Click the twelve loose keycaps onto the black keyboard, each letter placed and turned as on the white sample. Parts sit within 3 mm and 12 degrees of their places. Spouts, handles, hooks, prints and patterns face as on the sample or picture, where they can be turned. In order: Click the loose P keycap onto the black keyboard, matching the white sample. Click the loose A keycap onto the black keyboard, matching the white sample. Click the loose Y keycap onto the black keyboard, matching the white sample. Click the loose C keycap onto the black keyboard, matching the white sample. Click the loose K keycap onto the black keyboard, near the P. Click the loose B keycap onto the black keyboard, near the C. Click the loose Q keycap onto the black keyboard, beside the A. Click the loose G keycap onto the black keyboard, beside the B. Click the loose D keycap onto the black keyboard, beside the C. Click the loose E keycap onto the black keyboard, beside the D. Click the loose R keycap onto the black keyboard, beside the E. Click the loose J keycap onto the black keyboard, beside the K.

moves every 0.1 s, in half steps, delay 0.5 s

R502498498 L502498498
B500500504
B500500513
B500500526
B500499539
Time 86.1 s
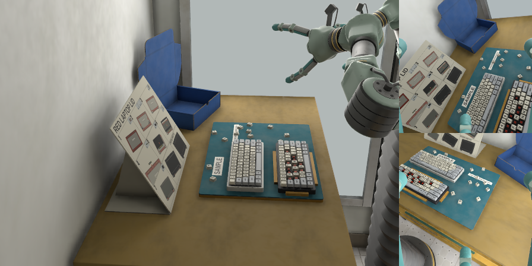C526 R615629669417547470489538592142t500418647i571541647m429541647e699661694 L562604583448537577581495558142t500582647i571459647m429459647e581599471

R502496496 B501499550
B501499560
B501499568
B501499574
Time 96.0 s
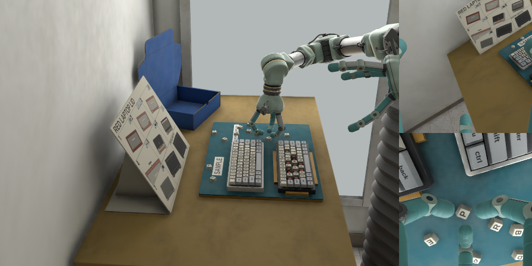C526 R554696642493600493439501580028t500477632i518511632m482511632e612636691 L576604507412537528529495596142t500582647i571459647m429459647e660599430

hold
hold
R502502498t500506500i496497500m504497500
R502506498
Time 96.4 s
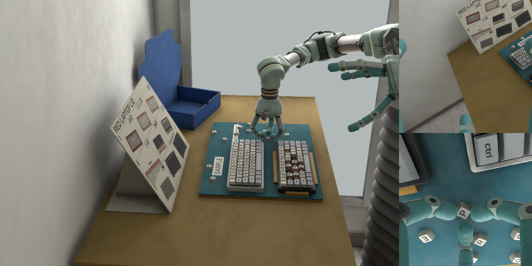C526 R555699644500600499434500575019t500481631i514508630m486508630e608634690 L576604507412537528529495596142t500582647i571459647m429459647e660599430

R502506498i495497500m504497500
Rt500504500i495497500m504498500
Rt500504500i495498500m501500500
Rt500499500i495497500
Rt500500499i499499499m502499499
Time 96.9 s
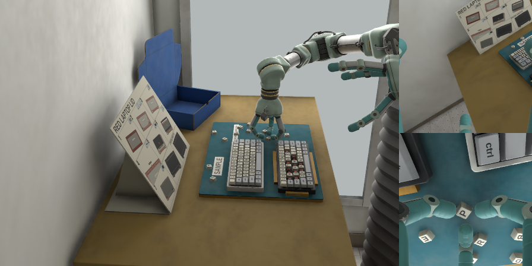C526 R555699644500600500434500575024t500480633i517510633m483510633e608634690 L576604507412537528529495596142t500582647i571459647m429459647e660599430

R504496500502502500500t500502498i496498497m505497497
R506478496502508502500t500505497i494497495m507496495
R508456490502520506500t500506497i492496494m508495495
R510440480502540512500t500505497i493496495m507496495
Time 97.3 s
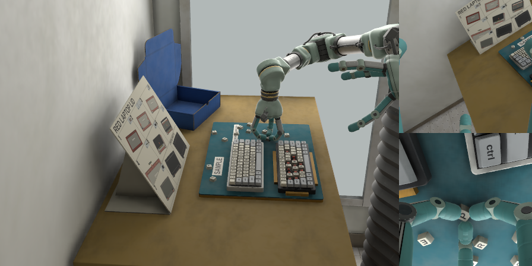C526 R555700643500600500434500575013t500486633i512507633m486508633e608634690 L576604507411537528529495596142t500582647i571459647m429459647e660599430

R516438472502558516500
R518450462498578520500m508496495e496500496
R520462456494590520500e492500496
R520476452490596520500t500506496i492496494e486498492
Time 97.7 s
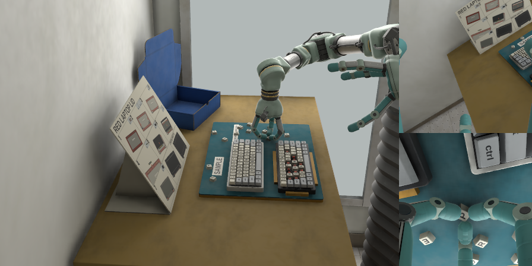C526 R555699643499600500436499577013t500485633i511506633m486508633e607634690 L576604507412537528529495596142t500582647i571459647m429459647e660599430

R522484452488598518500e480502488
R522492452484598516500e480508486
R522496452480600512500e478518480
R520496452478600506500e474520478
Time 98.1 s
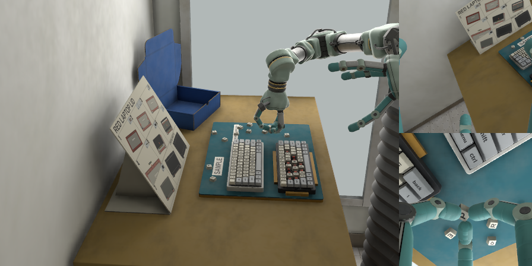C526 R556690638490599503467494594013t500486633i511506633m486508633e608632690 L576604507411537528529495596142t500582647i571459647m429459647e660599430

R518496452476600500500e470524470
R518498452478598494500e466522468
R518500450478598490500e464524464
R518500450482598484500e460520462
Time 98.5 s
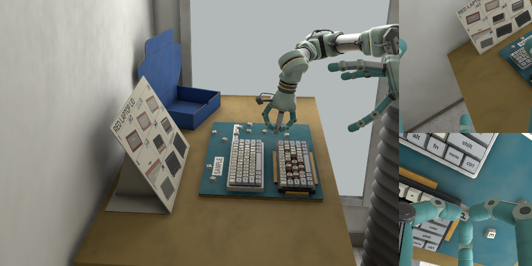C526 R559687629481598504525501597013t500486633i511506633m486508633e605632689 L576604507412537528529495596142t500582647i571459647m429459647e660599430

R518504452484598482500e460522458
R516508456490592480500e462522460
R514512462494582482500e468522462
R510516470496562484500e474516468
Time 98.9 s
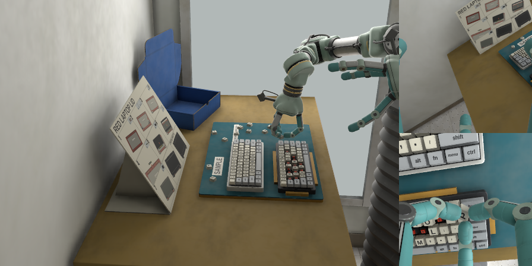C526 R562687621482598502575512566013t500486633i511506633m486508633e600635685 L576604507411537528529495596142t500582647i571459647m429459647e660599430

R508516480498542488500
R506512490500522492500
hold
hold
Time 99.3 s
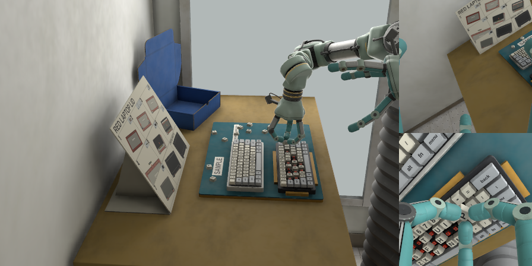C526 R565689613493600500599507514013t500486633i511506633m486508633e594639679 L576604507412537528529495596142t500582647i571459647m429459647e660599430

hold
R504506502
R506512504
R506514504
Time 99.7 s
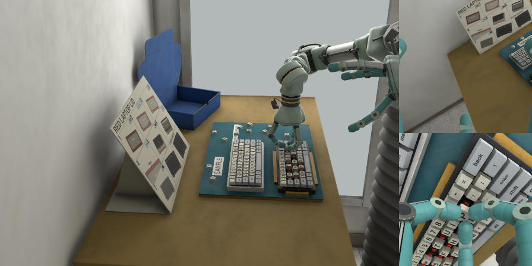C526 R566692610500600500599500489013t500486633i511506633m486508633e591641675 L576604507412537528529495596142t500582647i571459647m429459647e660599430

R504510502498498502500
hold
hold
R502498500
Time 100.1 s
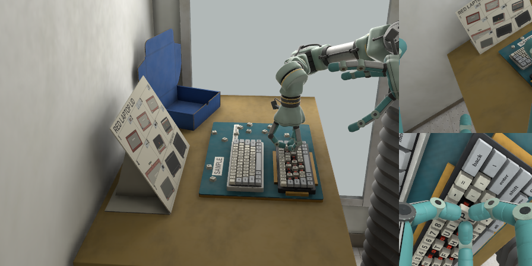C526 R566692610500600500599500489013t500486633i511506633m486508633e591642674 L576604507411537528529495596142t500582647i571459647m429459647e660599430

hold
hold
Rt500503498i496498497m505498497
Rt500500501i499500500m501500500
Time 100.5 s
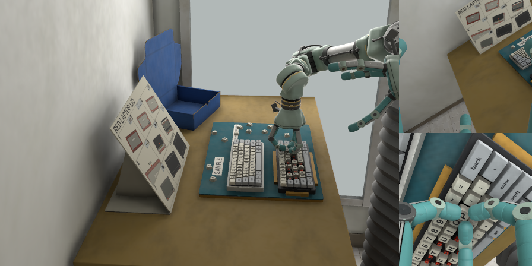C526 R566695610500600500599500489013t500486633i511506633m486508633e592642675 L576604507412537528529495596142t500582647i571459647m429459647e660599430

Rt500498500i501501500m499501500
Rt500497500i503502500m497502500
Rm498501500
Ri503502500
Rm501499500
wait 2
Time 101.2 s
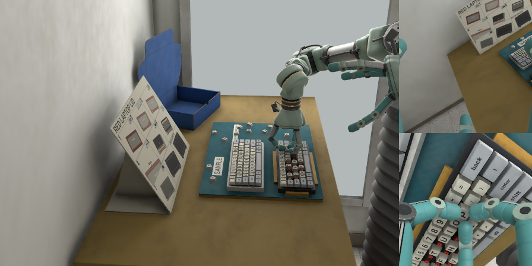C526 R566695610500600499599500489013t500485633i511507633m486508633e592642675 L576604507412537528529495596142t500582647i571459647m429459647e660599430

hold
hold
R500494500t500505500i495497500m505497500
R500490502502500500500
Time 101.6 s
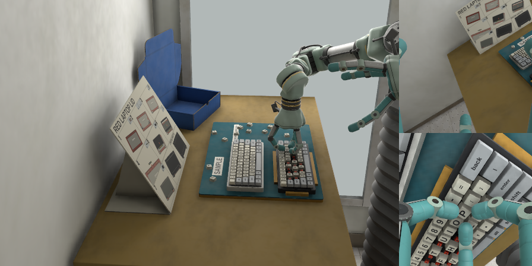C526 R566695610500600499599500489019t500483633i514509633m484509633e592642675 L576604507412537528529495596142t500582647i571459647m429459647e660599430

R500492502t500505500m505497500
Rt500505500i495497499m505497499
R502504500t500505500i495497500m505497500
R502510500t500505500i495497500m505497500
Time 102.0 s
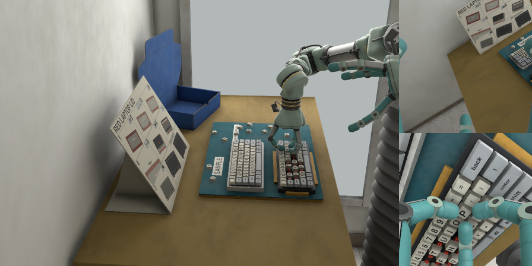C526 R566695610500600499599500489019t500483633i515509633m485508633e592642675 L576604507412537528529495596142t500582647i571459647m429459647e660599430

R502522500t500505500i496497500m504498500
R502532500t500502499i497498498m503498498
R504534500t500504497i494496496m506496496
R504532500t500506496i491494494m509495494
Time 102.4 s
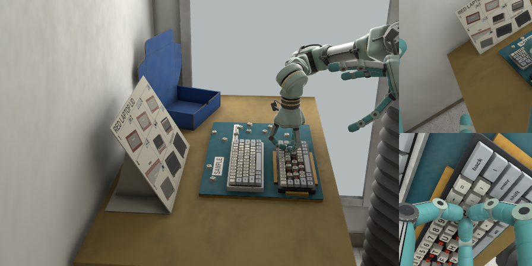C526 R566694610500600500599500489006t500489633i510506633m491505633e592642675 L576604507412537528529495596142t500582647i571459647m429459647e660599430

Ri491495495
hold
hold
R502496500t500505498m508496496
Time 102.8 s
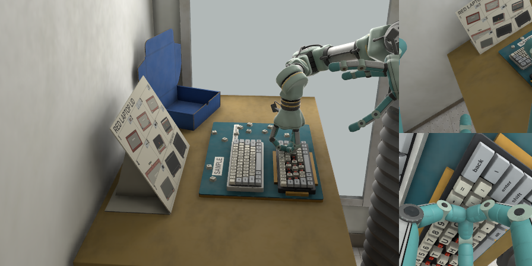C526 R566695610499600500599501489000t500492633i507504633m493504633e592643675 L576604507411537529529495596142t500582647i571459647m429459647e660599430

R502466500t500500499i496498498m504499498
R502452500t500492501i504503500m495504500
R500448502500502502500t500487501i511507501m489507501
R496464508500504508500m489507501
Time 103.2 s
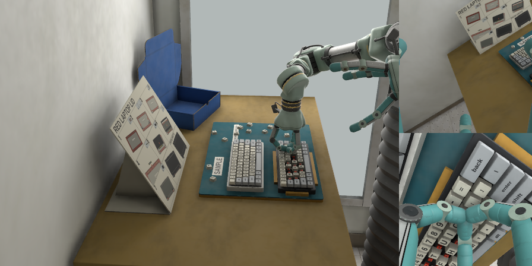C526 R566696610499600500599501489000t500493631i507503631m493503631e592643675 L576604506411537529529495596142t500582647i571459647m429459647e660600430

R486480516498510518500
R464492530498516528500
R440498544498526536500
R416498559498534538500
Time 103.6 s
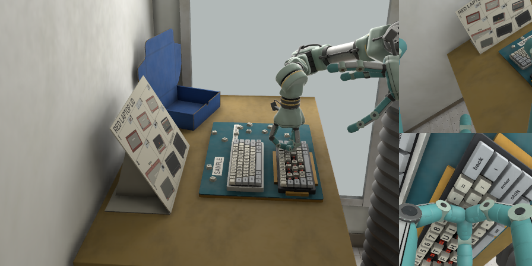C526 R566693610500600500599500489000t500492632i507503632m493503632e591641675 L575605507412537528529495596142t500582647i571459647m429459647e660600430

R402498569498540534500
R395498575496542524500
R393502577494542512500e508508502
R393508575492542496500e488516484
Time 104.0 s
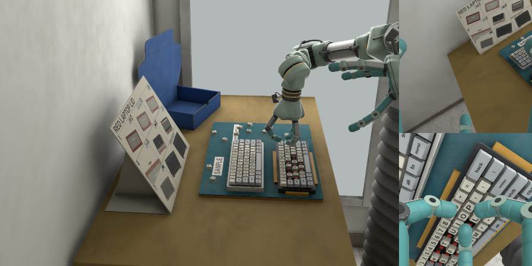C526 R563688613491600500598509485024t500480633i517510633m482510632e592638678 L576604507411537528529495596142t500582647i571459647m429459647e660599430

R393516573490542482500e466514466
R398524567490538470500
R410532559490534466500
R432542544492526466500e438510436
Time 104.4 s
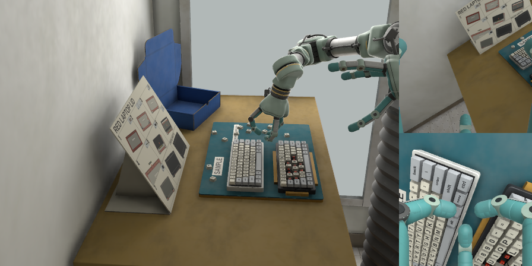C526 R546688624472596503589527464025t500479633i518510633m482510632e597634683 L576604507412537528529495596142t500582647i571459647m429459647e660599430

R454546530494518472500
R476532518496510482500
hold
hold
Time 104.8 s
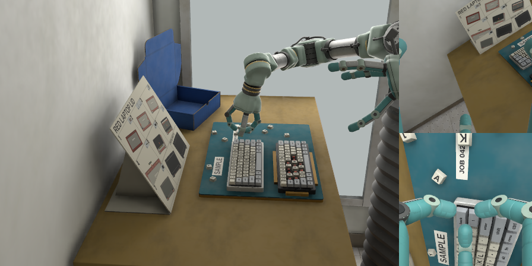C526 R530690635478597504580521444025t500479633i518510633m482510632e593636679 L576604507411537528529495596142t500582647i571459647m429459647e660599430

hold
hold
R504506498500496502500t500505500i497498500m503499501
R504512498500492502500t500506500i495497500m504498501
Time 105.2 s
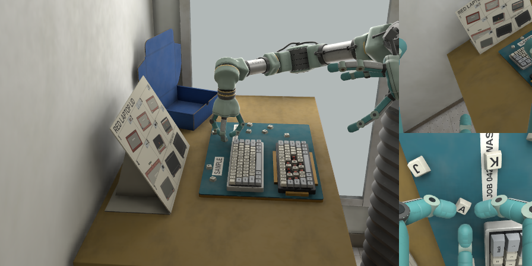C526 R518699643499600500572501431025t500479633i518510633m482510632e584638670 L576605507412537528529495596142t500582647i571459647m429459647e660599430

Rt500506500m504498500
Rt500505500i495497500m505497500
Rt500499500i495497500m505497500
Ri499500499m502499499
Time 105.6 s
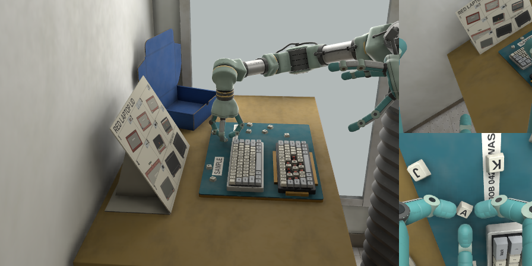C526 R518699644500600500572500431025t500479633i518510633m482510632e584638669 L576604507411537528529495596142t500582647i571459647m429459647e660599430

Rt500502498i496498497m503499497
R504498500t500505497i494497495m506497495
R504486500
R504474498500498500500
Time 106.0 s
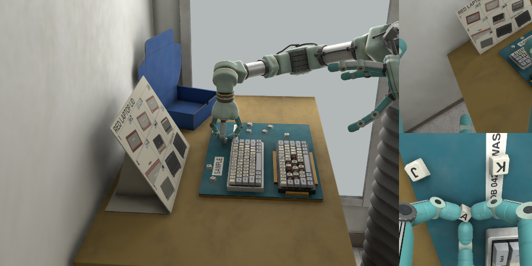C526 R518701644499600500574500433015t500486633i513508633m486508633e584639669 L576604507412537528529495596142t500582647i571459647m429459647e660599430

R510460488502492504500
R520452474504480510500
R536450452506460516500
R553452428508440522500
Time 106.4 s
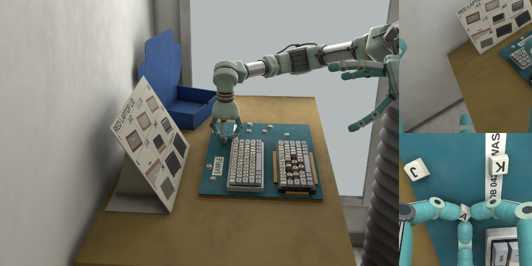C526 R518701644499600500574500433014t500485633i513507633m486507633e584639669 L576604507412537528529495596142t500582647i571459647m429459647e660599430

R569462405510420524500
R579472389512406524500
R583482381514400520500t500505497i493496495m507497495
R583488377514398518500i492496495m508496495
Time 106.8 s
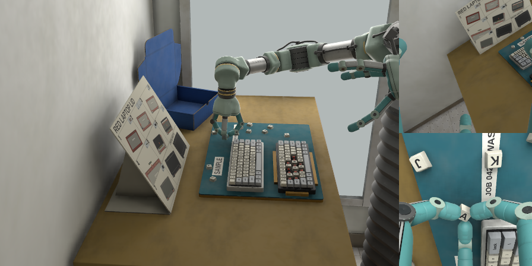C526 R519696642497600501577503437014t500485633i513507633m486507633e585636671 L576604507412537528529495596142t500582647i571459647m429459647e660599430

R583492377516398512500t500506496i492496494
R583496377516398506500t500505497i493496495m507497496
R581498377516398498500t500504498i494497496m506498496
R581500379516398490500
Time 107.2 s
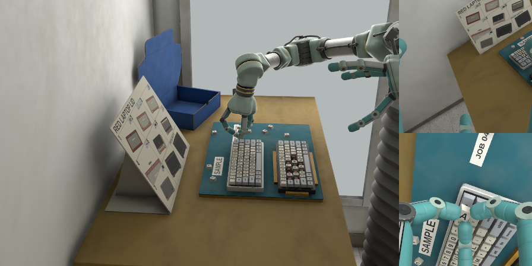C526 R529689628483598503595517475014t500485633i513507633m486507633e588633676 L576604507411537528529495596142t500582647i571459647m429459647e660599430

R579500379516398484500
R579502381518400480500
R573508387516406478500
R563512402514416476500
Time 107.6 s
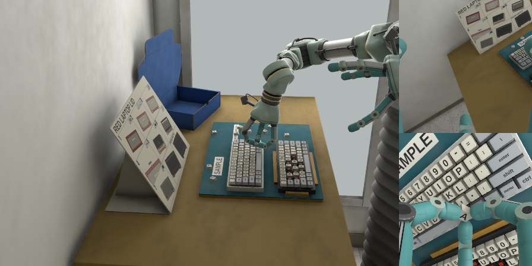C526 R542688606474597499590524536014t500485633i513507633m486507633e584635671 L576604507412537528529495596142t500582647i571459647m429459647e660599430

R547516426512438480500e469514412
R534516452508458484500e482512436
R520512476504478490500e492510464
Re496502484
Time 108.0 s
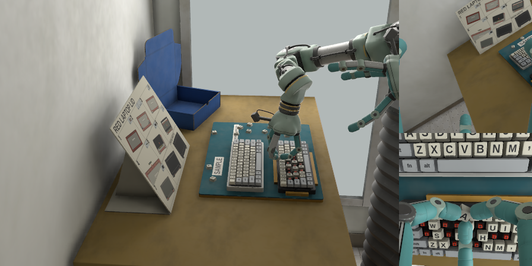C526 R556689585484599496554512583014t500486633i513507633m486508633e574637656 L576604507411537528529495596142t500582647i571459647m429459647e660599430

hold
hold
hold
hold
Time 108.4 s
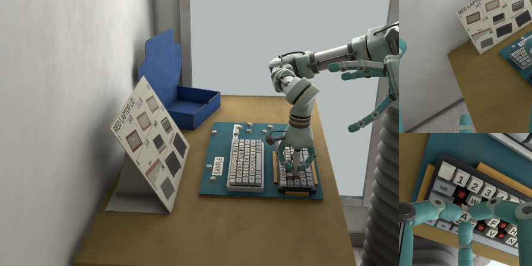C526 R565692570497600500516501599014t500486633i513507633m486508633e567639640 L576604506411537528529495596142t500582647i571459647m429459647e660599430

hold
hold
R502498502
hold
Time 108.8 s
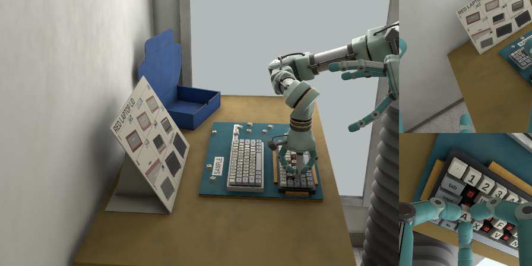C526 R566693569500600500512500599014t500486633i513507633m486508633e567639639 L576604507411537528529495596142t500582647i571459647m429459647e660599430

hold
hold
R500502502
R498506502i493497496
R498508502
R500508502
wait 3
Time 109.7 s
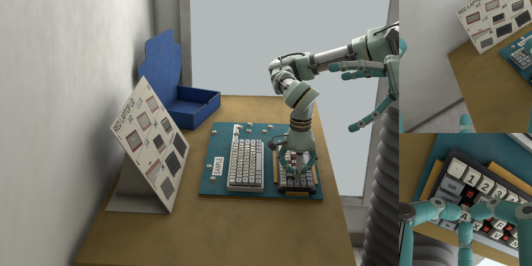C526 R566693569500600500512500599014t500486633i513507633m486508633e567639639 L576604507411537528529495596142t500582647i571459647m429459647e660599430

Rt500503498i495498496m505498497
Rt500501499i498499499m502499499
Rt500499500i501500500m499500500
Rt500497500i502501500m498501500
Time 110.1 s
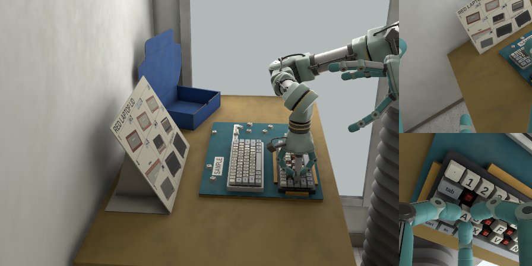C526 R565695569500600500512500599014t500486633i513508633m486508633e567640639 L576604507411537528529495596142t500582647i571459647m429459647e660599430

hold
hold
hold
hold
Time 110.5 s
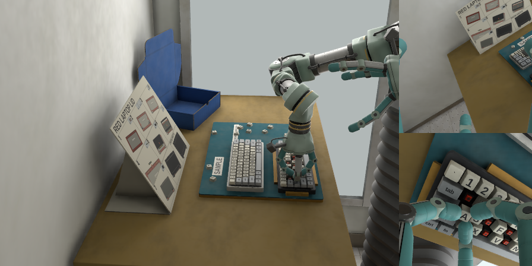C526 R565695569500600500512500599014t500486632i513508633m486508633e567640639 L576604507411537528529495596142t500582647i571459647m429459647e660599430

hold
Ri500500499
hold
hold
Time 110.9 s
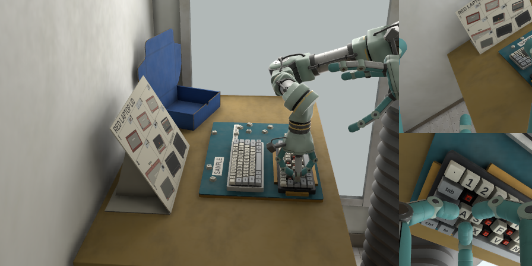C526 R565695569500600500512500599019t500483633i515508633m485509633e567640639 L576604507411537528529495596142t500582647i571459647m429459647e660599430

hold
hold
R502494500t500504500i497498500m504498499
R502490498t500505500i496498500m505497499
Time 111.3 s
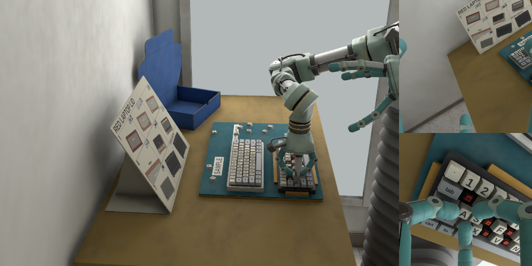C526 R565695569500600500512500599019t500483633i515508633m484509633e567640639 L576604507411537528529495596142t500582647i571459647m429459647e660599430

Rt500505500i496498500
R502496498t500504500i496498500m504498500
R502504500t500504500i496498500m504498500
R502510502t500504500i496498500m504498500
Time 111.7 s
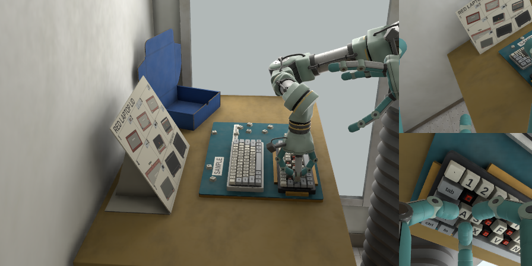C526 R565695569500600500512500599019t500483633i515508632m484509633e567640639 L576604507411537528529495596142t500582647i571459647m429459647e660599430

R502524502t500505500i496497500m504498500
R502534502t500505500i496497500m504498500
R502534502i496497500m504498500
Rt500501500i498498499m502498499
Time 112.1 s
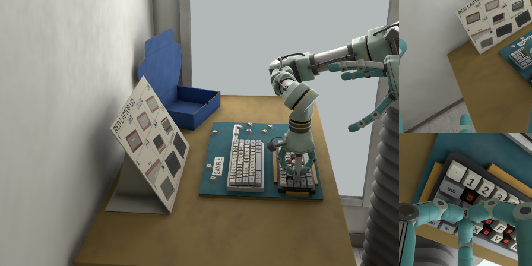C526 R565694569500600500512500599007t500489633i510506633m490506632e567639639 L576604507411537528529495596142t500582647i571459647m429459647e660599430

Rt500503498i495496497m505496497
Rt500504497i493495495m507495495
Rm506496497
R504522506
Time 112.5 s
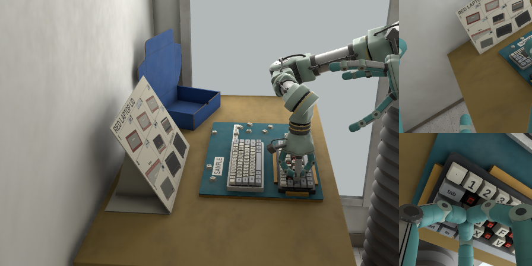C526 R565695569499600499512501599000t500493632i507505632m493505632e567640639 L576604507411537529529495596142t500582647i571459647m429459647e660599430

R504494506t500500501i497497500m501498500
R502466506t500492502i505501502m493503502
R492456510498500506500t500487502i510505502m488506502
R476456514492496516500t500488502i510506502m489506502
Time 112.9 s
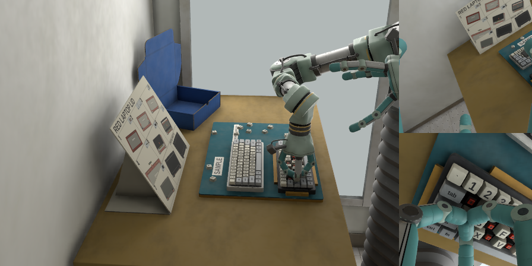C526 R565696569499600499512501599000t500494630i507506630m494504630e567641639 L576604507411537528529495596142t500582647i571459647m429459647e660600430

R450470528488492528500t500493501i507504501e512486546
R422478541488488536500
R392486553492486538500
R372490559496484534500
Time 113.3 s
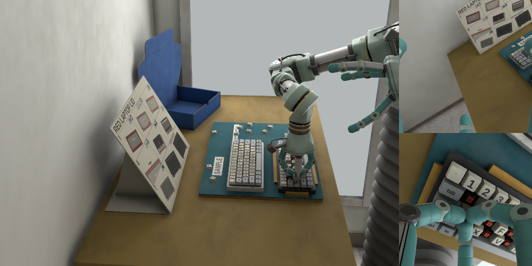C526 R565694569500600500512500599005t500489631i509505631m491505631e567640639 L575605506412537528529495596142t500582647i571459647m429459647e660600430

R362496563502484524500
R358500563508482512500
R358506563512482498500
R360510561514482484500
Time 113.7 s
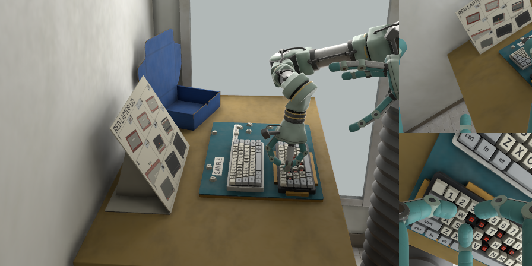C526 R555689574484598494506507600025t500480633i518510633m482510633e568636646 L576604507411537529529495596142t500582647i571459647m429459647e660599430

R376520553512484474500
R394526545510486470500
R416534535508490470500
R438542526506492474500
